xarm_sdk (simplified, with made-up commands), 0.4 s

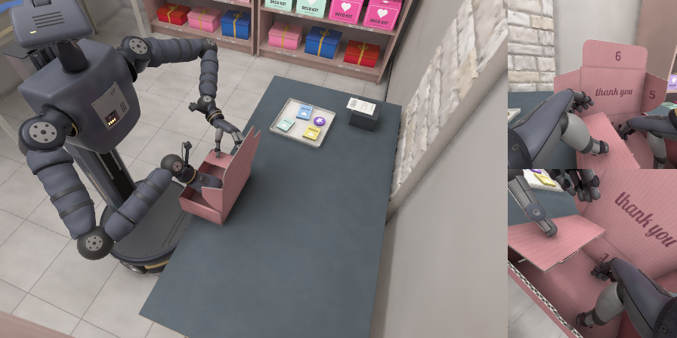R 478 -32 17, 0 11 -99, 98 21 3, 80, tips 14 -2 124, 21 93 126, 4 93 125, -13 95 122, -28 95 107. L 494 81 125, 33 -73 -61, -91 -6 -42, 78, tips 16 -1 125, 21 -94 125, 4 -94 125, -12 -94 121, -27 -92 108. Base. Camera 834 -561 987, -21 57 -80, 93 36 1
right.set_servo_cartesian([478.3, -32.4, 17.1, 178.4, -5.9, 102.6])
right.set_gripper_position(710)
right.move_thumb(14.2, -2.0, 123.7)
right.move_index(20.9, 93.2, 125.9)
right.move_middle(3.8, 93.2, 124.7)
right.move_ring(-12.8, 95.4, 121.6)
right.move_little(-27.6, 95.3, 106.9)
left.set_servo_cartesian([494.2, 81.5, 125.4, -145.1, -42.5, -111.7])
left.set_gripper_position(691)
left.move_thumb(15.9, -1.2, 125.1)
left.move_index(21.4, -94.3, 125.4)
left.move_middle(3.9, -94.1, 125.1)
left.move_ring(-12.2, -94.3, 121.3)
left.move_little(-26.7, -92.4, 107.9)
base.move(0.0, 0.0, 0.0)

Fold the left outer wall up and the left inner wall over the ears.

right.set_servo_cartesian([477.3, -33.8, 5.0, 178.6, -6.1, 102.5])
right.set_gripper_position(692)
right.move_thumb(15.3, 0.1, 124.1)
right.move_index(20.9, 92.6, 125.9)
right.move_middle(3.9, 93.8, 125.6)
right.move_ring(-12.8, 95.3, 121.7)
right.move_little(-27.6, 95.3, 107.0)
left.set_servo_cartesian([498.4, 78.3, 114.2, -148.4, -44.2, -108.5])
left.set_gripper_position(705)
left.move_thumb(16.1, 0.8, 123.9)
left.move_index(21.5, -94.5, 125.4)
left.move_middle(3.9, -93.9, 125.1)
left.move_ring(-12.2, -94.5, 121.3)
left.move_little(-27.4, -95.7, 106.3)
